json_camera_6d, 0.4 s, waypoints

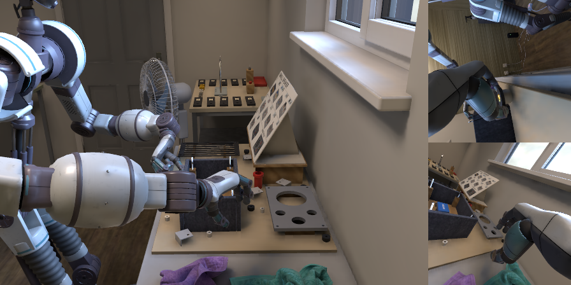R 50 175 1063, 34 69 64, 59 -68 43, 62, tips 21 17 153, 34 99 154, 9 100 155. L -151 128 1572, 60 70 -38, 72 -28 64, 33, tips 22 -20 153, 22 -92 154, 9 -56 79. Base. Camera 1588, -3 -93 -37
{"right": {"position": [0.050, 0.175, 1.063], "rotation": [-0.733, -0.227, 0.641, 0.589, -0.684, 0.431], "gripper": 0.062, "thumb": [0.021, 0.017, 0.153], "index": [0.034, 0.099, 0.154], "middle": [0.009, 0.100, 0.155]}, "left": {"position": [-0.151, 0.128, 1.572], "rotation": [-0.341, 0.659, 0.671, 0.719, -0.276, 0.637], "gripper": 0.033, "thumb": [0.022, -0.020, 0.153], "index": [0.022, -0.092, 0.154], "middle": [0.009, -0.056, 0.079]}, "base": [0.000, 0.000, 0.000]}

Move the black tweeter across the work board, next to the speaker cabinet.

{"right": {"position": [0.049, 0.175, 1.063], "rotation": [-0.732, -0.225, 0.643, 0.589, -0.683, 0.432], "gripper": 0.062, "thumb": [0.021, 0.016, 0.153], "index": [0.034, 0.099, 0.154], "middle": [0.009, 0.099, 0.155]}, "left": {"position": [-0.151, 0.132, 1.573], "rotation": [-0.341, 0.659, 0.671, 0.719, -0.277, 0.637], "gripper": 0.018, "thumb": [0.022, -0.033, 0.151], "index": [0.023, -0.080, 0.153], "middle": [0.009, -0.055, 0.080]}, "base": [0.000, 0.000, 0.000]}
